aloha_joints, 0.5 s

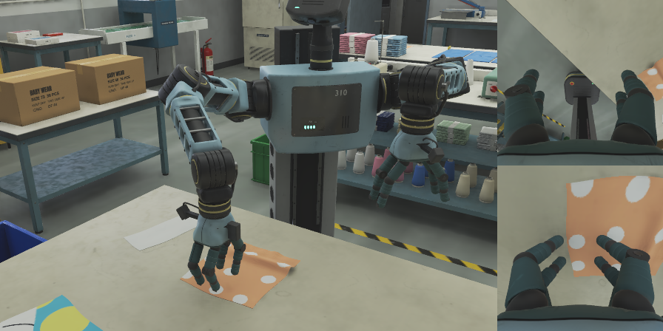R joints -63 142 39 64 -55 72 54, 578 -358 37, 0 0 -100, -73 69 0, 45, tips 19 -31 131, 19 31 131, -19 31 131, -19 -31 131. L joints 110 2 -100 46 111 -97 134, 569 30 166, 0 0 -100, 0 -100 0, 112, tips 19 66 131, 19 -66 131, -19 -66 131, -19 66 131. Torso joints 563. Camera 1412 -423 593, -92 14 -37, 16 99 -2
[1.919, 0.036, -1.746, 0.804, 1.931, -1.699, 2.332, 1.00, 0.019, 0.066, 0.131, 0.019, -0.066, 0.131, -0.019, -0.066, 0.131, -0.019, 0.066, 0.131, -1.094, 2.482, 0.682, 1.120, -0.957, 1.264, 0.950, 0.40, 0.019, -0.031, 0.131, 0.019, 0.031, 0.131, -0.019, 0.031, 0.131, -0.019, -0.031, 0.131, 0.563]

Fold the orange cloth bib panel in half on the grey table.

[1.919, 0.036, -1.746, 0.804, 1.931, -1.699, 2.331, 1.00, 0.019, 0.066, 0.131, 0.019, -0.066, 0.131, -0.019, -0.066, 0.131, -0.019, 0.066, 0.131, -1.128, 2.484, 0.669, 1.139, -0.963, 1.208, 0.961, 0.41, 0.019, -0.031, 0.131, 0.019, 0.031, 0.131, -0.019, 0.031, 0.131, -0.019, -0.031, 0.131, 0.563]
